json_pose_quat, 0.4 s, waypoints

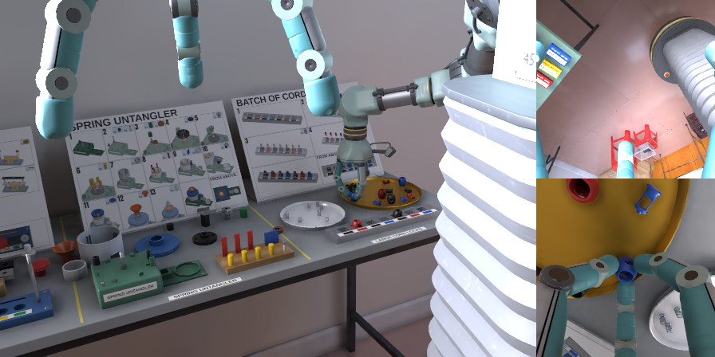R 145 -665 31, 0 0 -100, 81 59 0, 18, tips 0 -16 147, 15 9 147, -15 9 147. L 538 260 497, 0 0 -100, 0 -100 0, 142, tips 0 82 147, 71 -41 147, -71 -41 147. Base. Camera 536 581 553, -12 -93 -34, -99 15 -5
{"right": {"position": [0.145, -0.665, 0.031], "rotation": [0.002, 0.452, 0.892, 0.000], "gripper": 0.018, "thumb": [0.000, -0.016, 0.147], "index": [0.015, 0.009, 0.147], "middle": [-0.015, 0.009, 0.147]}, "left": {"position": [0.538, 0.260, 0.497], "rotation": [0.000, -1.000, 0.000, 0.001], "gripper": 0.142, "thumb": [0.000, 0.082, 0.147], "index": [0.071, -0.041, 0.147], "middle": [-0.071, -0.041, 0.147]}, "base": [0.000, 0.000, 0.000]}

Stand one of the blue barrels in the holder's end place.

{"right": {"position": [0.145, -0.664, 0.046], "rotation": [0.002, 0.454, 0.891, 0.000], "gripper": 0.002, "thumb": [0.000, -0.012, 0.146], "index": [0.010, 0.006, 0.144], "middle": [-0.010, 0.006, 0.144]}, "base": [0.000, 0.000, 0.001]}
